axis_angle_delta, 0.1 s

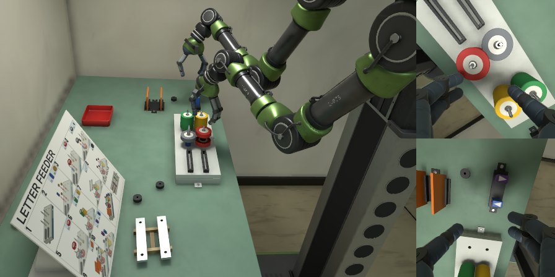R 402 -621 177, 0 0 -100, -97 -25 0, 62, tips 0 -40 145, 12 39 147, -12 39 147. L 373 -306 146, 3 4 -100, 74 -67 -1, 62, tips 0 40 145, 12 -39 146, -12 -39 147. Base. Camera 513 773 773, -13 -82 -55, -99 9 9

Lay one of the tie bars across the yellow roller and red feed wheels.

right position: 0.0 0.0 0.0; gripper: 6.3; thumb: 0.0 0.0 0.0; index: 0.0 0.0 0.0; middle: 0.0 0.0 0.0
left position: 0.0 6.8 -1.4; rotation: -0.09 0.14 0.99 6.1; gripper: 6.3; thumb: 0.0 0.0 0.0; index: 0.0 -0.1 0.0; middle: 0.0 -0.1 0.0
base: 0.0 0.0 0.0
